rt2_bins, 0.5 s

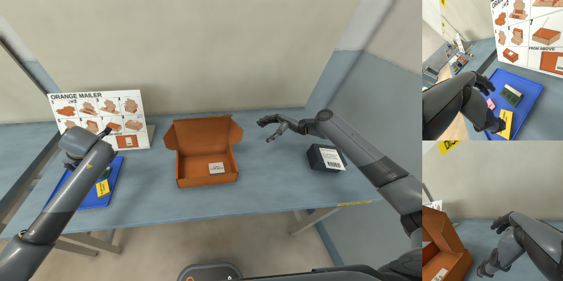R 613 -281 1017, -3 79 -61, 99 12 12, 83, tips 17 -3 124, 28 96 125, 6 97 125, -17 96 121. L 499 434 980, 0 0 -100, -33 -95 0, 66, tips 16 -5 124, 27 -88 125, 6 -88 124, -16 -88 121. Base. Camera 129 -6 1495, 68 -5 -73, -7 -100 0

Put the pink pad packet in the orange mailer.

0 128 128 128 128 128 128 35 128 128 128 128 128 128 128 128 128 128 128 128 87 196 113 128 128 173 79 128 128 128 128 128 128 128 128 128 128 128 128 128 128 128
